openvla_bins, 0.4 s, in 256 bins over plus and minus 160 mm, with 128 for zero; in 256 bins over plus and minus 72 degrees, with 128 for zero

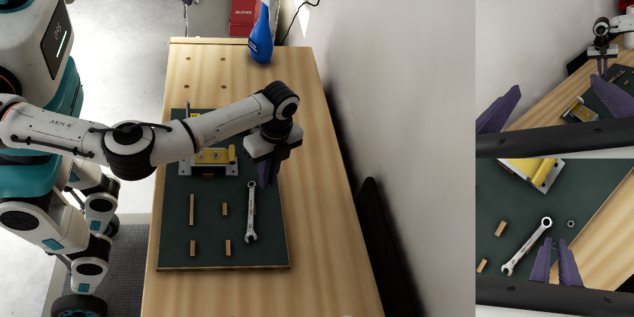R 71 55 1007, -4 66 75, 87 -35 35, 12. L -80 -427 1010, 78 63 -4, -58 69 -44, 128. Base. Camera 1747, 5 -65 -76

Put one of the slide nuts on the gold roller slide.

91 99 133 132 83 76 18 128 128 128 128 128 128 255 128 128 128
